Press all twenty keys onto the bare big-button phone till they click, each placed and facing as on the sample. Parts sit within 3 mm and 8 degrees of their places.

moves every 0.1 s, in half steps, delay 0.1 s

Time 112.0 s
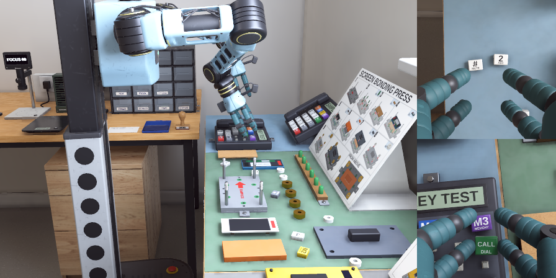C519 R532608587547588498498499400016t519483630i519515630m481519630r481480631e523519526 L534596668531595500500500400030t519523631i519477631m481476631r481523631e455524707

hold
R500502498
R500500498
hold
hold
hold
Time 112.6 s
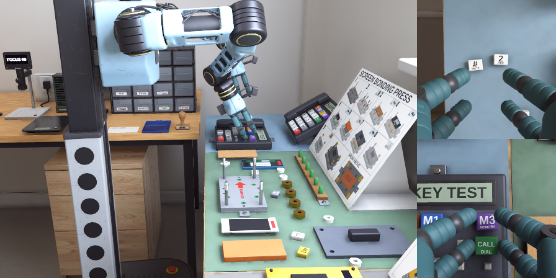C519 R532610587546589500500500400016t519483630i519515630m481519630r481480631e523519525 L534596668531595500500500400030t519523631i519477631m481476631r481523631e455524707

hold
R499498496
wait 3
R497502497502500498500m500498500
R497506497505498497500t500498500i500502500m500499500r500501499
Rt500495501i500506501m500502500r500498500
R497504497t500494501i500508501m500504500r500496500
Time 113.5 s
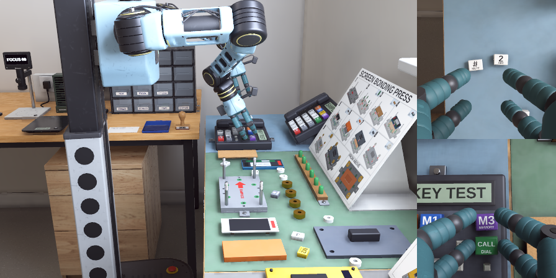C519 R532610587547588501501501400017t519482630i519516630m481519631r481480631e523519524 L534596668531595500500500400030t519523631i519477631m481476631r481523631e455524707

Rt500495501i500507501
R499498496
R500486498
R500474498
R500470498
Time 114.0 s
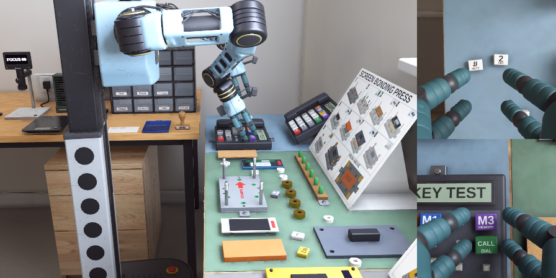C519 R532609586548588503501502400030t519477631i519523631m481523631r481477631e523519523 L534596668531595500500500400030t519523631i519477631m481476631r481523631e455524707

R498474498
R498482498
hold
hold
hold
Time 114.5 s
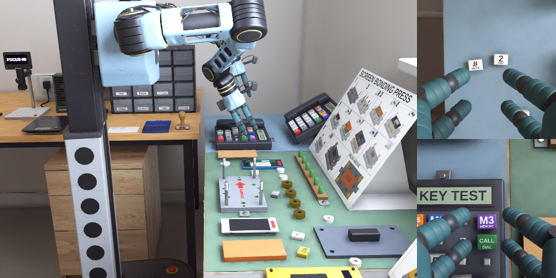C519 R532605586548588503501502400030t519477631i519523631m481523631r481476631e523517523 L534596668531595500500500400030t519523631i519477631m481476631r481523631e455524707

R503498493500540502500t500505500i500495500m500496500r500504500
R504498491501578504500
R506498490501612506500t500505500i500495500m500496500r500504500e500534547
R504498491501622506500t500505500i500495500m500496500r500504500e499534548
R502498489501624506500t500505500i500495500m500496500r500504500
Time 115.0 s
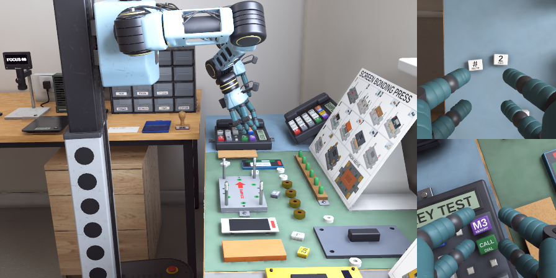C519 R533605585541589481452502412020t519482631i519518631m481519631r481481631e523521529 L534596668531595500500500400030t519523631i519477631m481476631r481523631e455524707

R500498490503624505500t500505500i500495500m500496500r500504500
R498500490505624505500t500505500i500495500m500496500r500504500
R496500493507624505500t500505500i500495500m500496500r500504500
R497500495507624503500i500496500m500496501r500504501e497532505
R495500497507624503500i500497500m500496501r500504501
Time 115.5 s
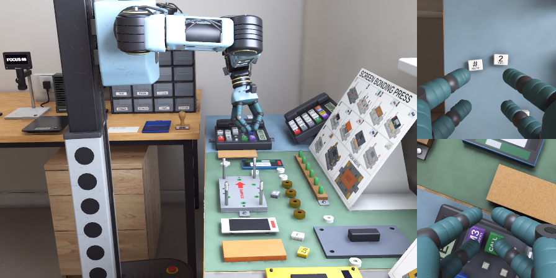C519 R532605583509591461402501481005t519490631i519511631m481513631r481486631e523529533 L534596668531595500500500400030t519523631i519477631m481476631r481523631e455523707

R496500499506624501500m500496500r500504500
R496500499508624500500t500504499i500494498m500495498r500505498
R496500501508624498500t500500499i500499500m500498500r500502500e501518469
R497500503507624496500t500499500r500501500
R497500505505624495500
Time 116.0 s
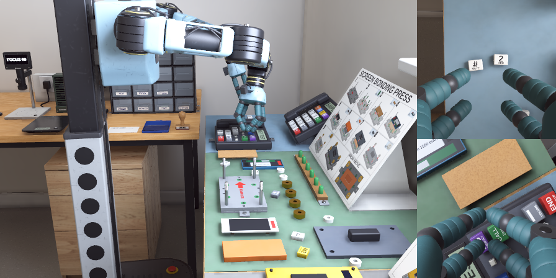C519 R531605584478593472422500563000t519491631i519508631m481509631r481490631e523533528 L534596668531595500500500400030t519523631i519477631m481476631r481523631e455523707

R499500506505622495500
R502498508503608495500i500501500e498510453
R501500506503590497500e499504459
R501504506502572498500
R501512504502556498500
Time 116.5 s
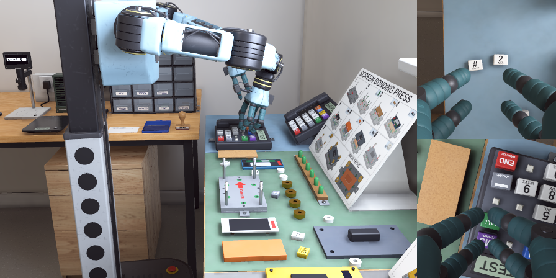C519 R531606586469595493479500598003t519490631i519509631m481509631r481490631e522535520 L534596668531595500500500400030t519523631i519477631m481476631r481523631e455523707

R500516502502536498500
R500520500
R500516498
R498512498500502500500
hold
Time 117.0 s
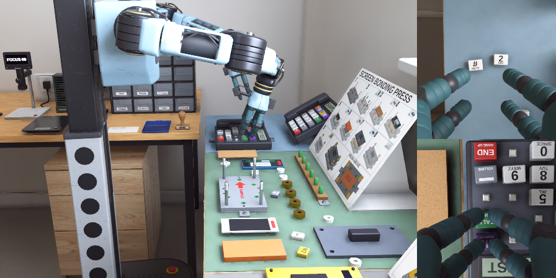C519 R531609587469595500500500600003t519490631i519509631m481509631r481490631e522537517 L534596668531595500500500400030t519523631i519477631m481476631r481523631e455524707

hold
hold
R497512497
R497518497r500501500
R497520497
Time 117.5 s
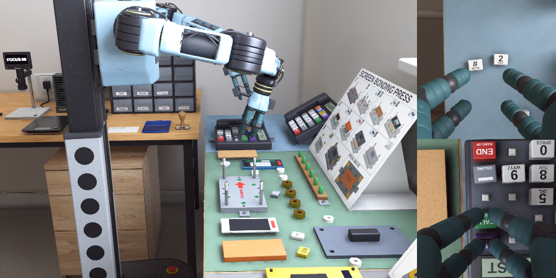C519 R531609587469595500501500600003t519490631i519509631m481509631r481490631e522537517 L534596668531595500500500400030t519523631i519477631m481476631r481523631e455524707

Rm500501500
hold
hold
R495498497r500501501
R489484498
R471480498m500500501
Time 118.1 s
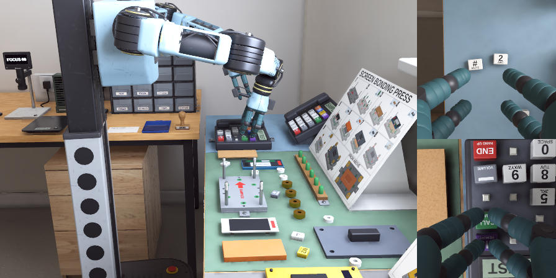C519 R531609586469595500501500600003t519490631i519509631m481510631r481491631e522537517 L534597668531595500500500400030t519523631i519477631m481476631r481523631e455524707

R452484499
R454496496
R470510496
R489524496
R498530498e497510507
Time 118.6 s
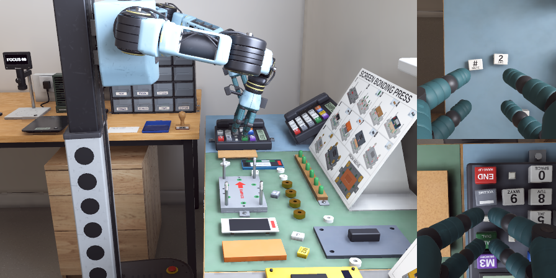C519 R525608586469595500500500600003t519490631i519509631m481510631r481491631e522537515 L534596668531595500500500400030t519523631i519477631m481476631r481523631e455524707

R500524498e500504508
R499518496
R499498496
R495478497r500500501
R475474498
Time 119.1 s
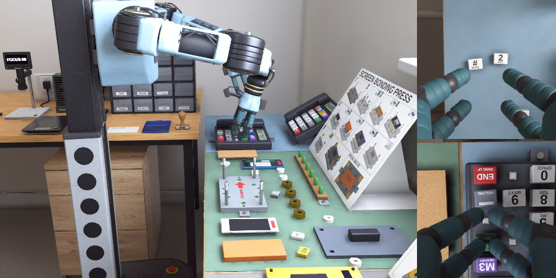C519 R525609586469595500500500600003t519490631i519509631m481510631r481491631e522537515 L534597668531595500500500400030t519523631i519477631m481476631r481523631e455524707

R448476497
R427490496
R423502497
R444512498
R469520499
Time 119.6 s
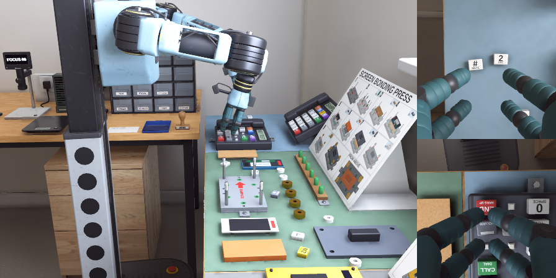C519 R513607586469595500500500600003t519490631i519509631m481510631r481491632e521537512 L534596668531595500500500400030t519523631i519477631m481476631r481523631e455524707

R487526499
R495530497
R497524497
R497518497r500499500
R497502497
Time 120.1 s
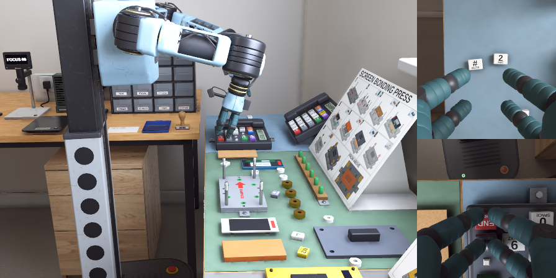C519 R511610587470595500500500600003t519490631i519509631m481509630r481491630e521538513 L534596668531595500500500400030t519523631i519477631m481476631r481523631e455523707

R491484496e502490500
R472480496r500499501e502490498
R454482496e501490496
R454496498e500500498
R471512498e498508502
